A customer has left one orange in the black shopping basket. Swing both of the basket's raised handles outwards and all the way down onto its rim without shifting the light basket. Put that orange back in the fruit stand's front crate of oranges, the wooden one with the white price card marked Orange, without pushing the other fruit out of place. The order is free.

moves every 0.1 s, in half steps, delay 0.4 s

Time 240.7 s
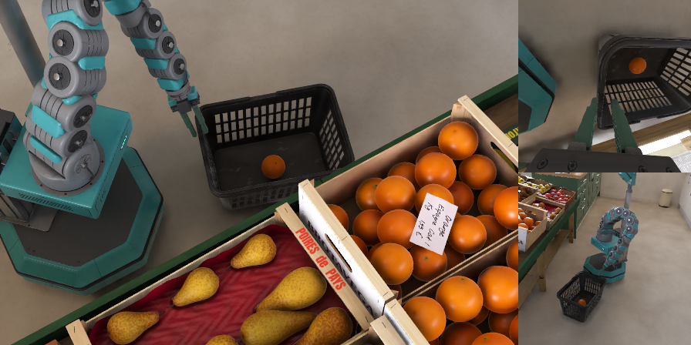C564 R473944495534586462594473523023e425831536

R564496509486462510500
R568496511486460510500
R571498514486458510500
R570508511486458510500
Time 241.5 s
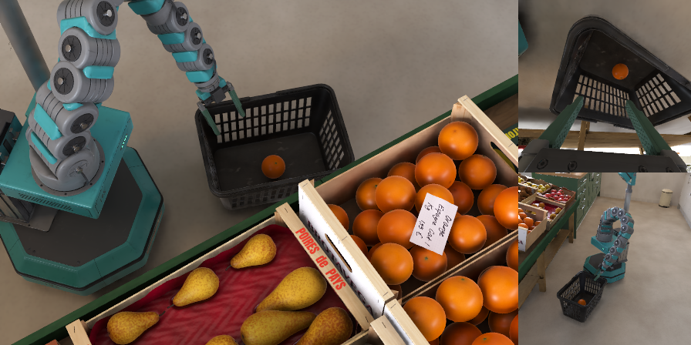C564 R496941500539585464574494566080e439828532

R548590494504468520500
R539598489504472520500
R535598490507474519500
R529590488506480514500
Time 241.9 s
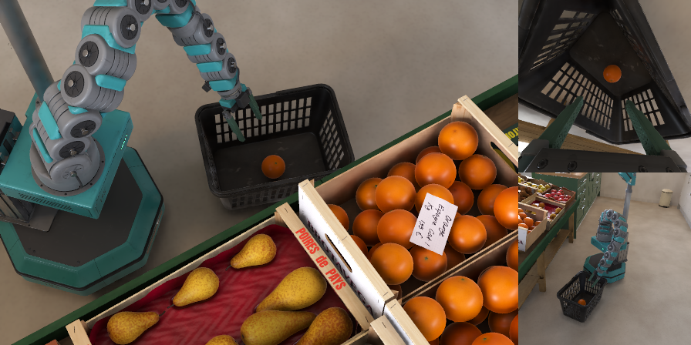C564 R512954501536589472549507587080e462836525

R524576491505486510500
R513556492
R510534495
R503516499
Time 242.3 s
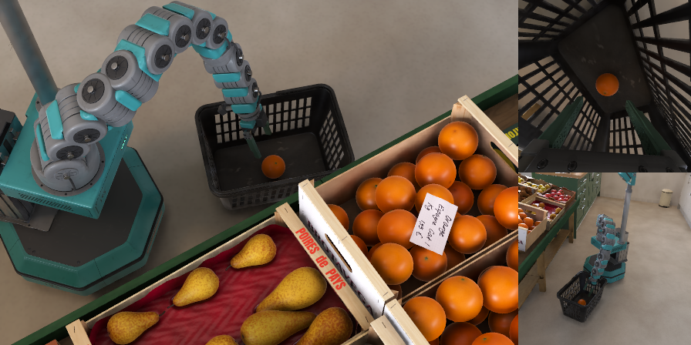C564 R520973498528594479532511594080e479847515

R499504497
hold
hold
hold
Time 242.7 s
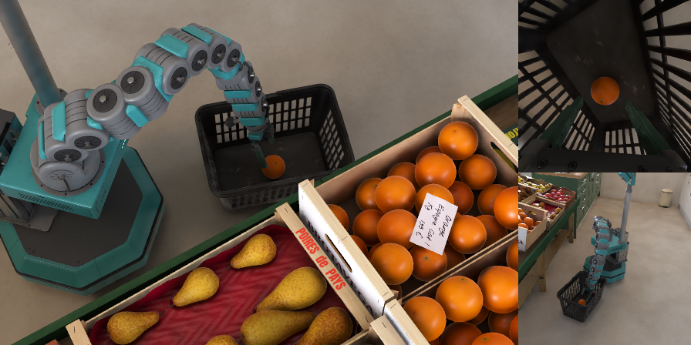C564 R523985497526595482527511596080e487859507

hold
R505514497
R510528495
R512536495e522540477
R514540496
